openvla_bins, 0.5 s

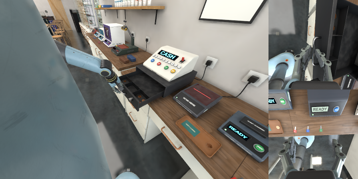R 506 269 137, 0 76 65, 50 57 -66, 104. L -104 1 666, 19 48 86, 79 -60 16, 14. Camera 513, 0 -76 -66

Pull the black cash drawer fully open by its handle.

128 128 128 128 128 128 255 154 90 91 127 128 128 132
